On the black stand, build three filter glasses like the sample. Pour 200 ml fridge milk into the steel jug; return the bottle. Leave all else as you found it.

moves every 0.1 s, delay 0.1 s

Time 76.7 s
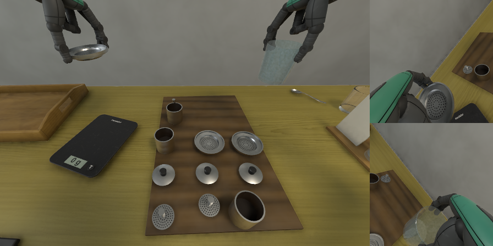C544 R561529339500600500465500594067t515508624i524591626m506590625r490543556l478542551e616515254 L446529339500600499466499406085t515503624i524403625m506403625r490457556l478459551e389517255 E500524

B464520556
B463521559
B467519553
B476514539
B488507520
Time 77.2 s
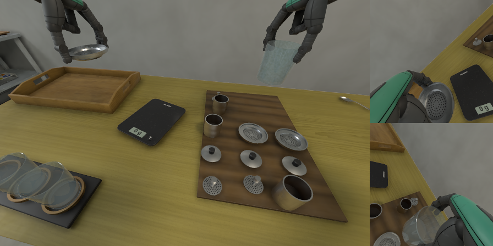C543 R561528339501600500465500594067t516508625i524591625m506590625r490543556l478542551e618515257 L446529339501600500466500406085t515503624i524403625m506403625r490457556l478459551e391518257 E500524

B494504512
B490510522
B480520540
B471527553
Rt499519498i500491500m500490499 B468529558
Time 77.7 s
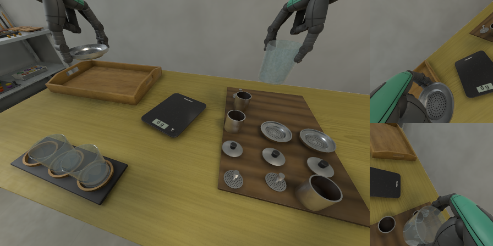C544 R561529339499600499465500594067t516508625i524591625m506590625r490543556l478542551e619515254 L446529339499600499466499406085t515503624i524403625m506403625r490457556l478459551e392517259 E500524

B470527555
B477521544
L505500502500500501500 B487512526
B495506513
B494510517
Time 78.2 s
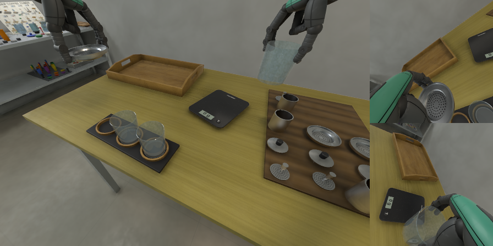C543 R561528339501600500465500594067t515508625i524590625m506590625r490543556l478542551e619515256 L446529339501600500466500406085t515503624i524403625m506403625r490457556l478459551e391518258 E500524

B487521533
B480531549
B476536558
B476535557
B480529547
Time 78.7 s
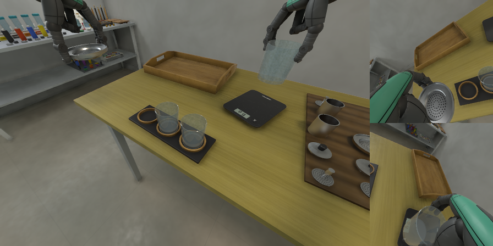C543 R561528339501600500465500594067t515508625i524590625m506590625r490543556l478542551e619515256 L446529339501600500466500406085t515503624i524403625m506403625r490457556l478459551e391517257 E500524

Rt502519498 B488519531
B495508514
hold
L504500502
Lt501485501i500509501
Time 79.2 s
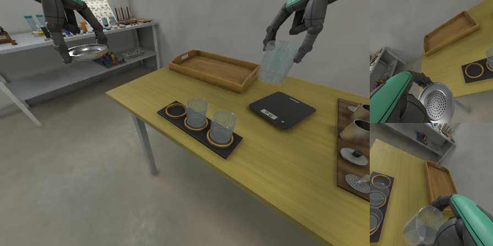C543 R561529339500600500465500594067t516508624i524590625m506590625r490543556l478542551e617515256 L446529339500600500466500406085t515503624i524403625m506403625r490457556l478459551e390517256 E500524

hold
hold
hold
hold
hold
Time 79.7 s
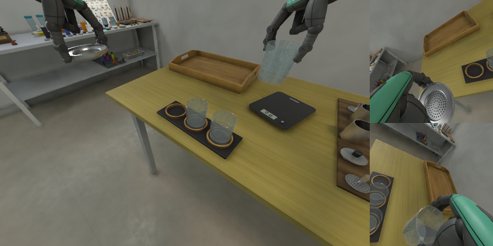C543 R561528339500600500465500594067t516508624i524590625m506590625r490543556l478542551e617515256 L446529339500600500466500406085t515504624i524403625m506404625r490457556l478459551e390517257 E500524

hold
L508503500
L518508501500501500500
L530514502500503500500
L539518503501503500500
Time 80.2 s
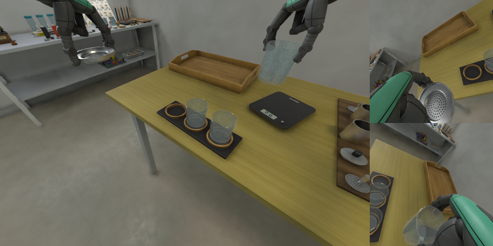C543 R561528339500600500465500594067t516508624i524590625m506590625r490543556l478542551e617515256 L453532339500600500464500407085t515504624i524403625m506404625r490457556l478459551e392518259 E500524

L545522503501503501500
L547522503501503501500e518498519
L548523504501503500500
L548522504501503500500
L548523503501504500500
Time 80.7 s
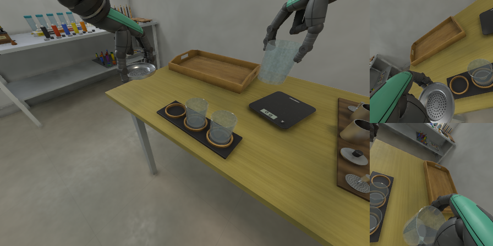C543 R561528339500600500465500594067t516508624i524590625m506590625r490543556l478542551e617515256 L475543341499600501459501409085t515504624i524403625m506404625r490457556l478459551e399518267 E500524

L547523503501504500500
L547523504501503500500e528502519
L547522504501503500500e530501518
L546521503501503500500e533503518
L543521503501503500500e530506515
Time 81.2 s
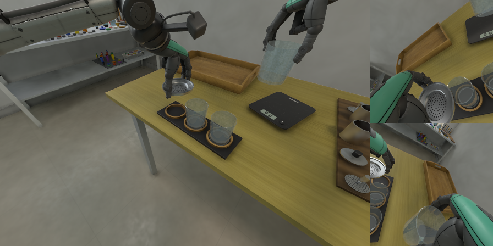C543 R561528339500600500465500594067t516508624i524590625m506590625r490543556l478542551e617515256 L503557344498600502453501412085t516504624i524403625m506404625r490457556l478459551e418520281 E500524

L533515502501502500500e525504511
L522510501501502500500e517503507
L511504500
L503501500
hold
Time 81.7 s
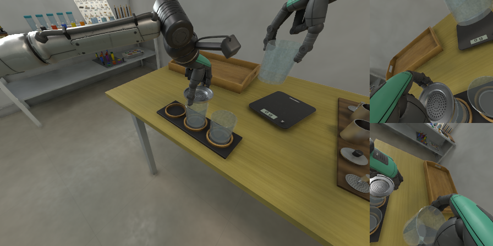C543 R561528339500600500465500594067t516508624i524590625m506590625r490543556l478542551e617515256 L514562344498600503450502413085t516504624i524403625m506404625r490457556l478459551e426521284 E500524

hold
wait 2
L499505497
Rt500519498i498491500 L498510495
L498512496
L499510498
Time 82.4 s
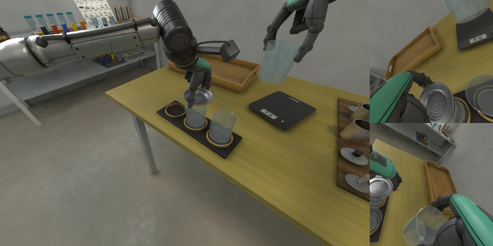C543 R561528339500600500465500594067t516508624i524590625m506590625r490543556l478542551e617515256 L513565343498600503450502413085t516504624i524403625m506404625r490457556l478459551e425523284 E500524

L499509499
L499508500
L500505500
hold
hold
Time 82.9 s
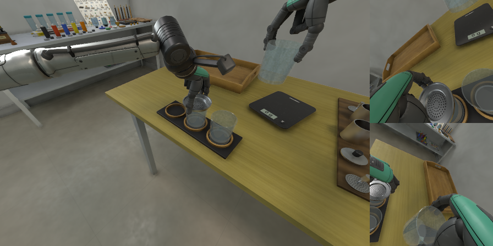C543 R561528339500600500465500594067t516508624i524590625m506590625r490543556l478542551e617515256 L513569343498600503450502413085t515504624i524403625m506404625r490457556l478459551e424525284 E500524

hold
Lt500492501i499504501m500504500
Lt499500500i500501500m500501500
Lt500501500i500499500m500499500
Lt500501500i500498500m500498500
Lt501501500i500498500m500497500
Lt501502500i500498500m500497500
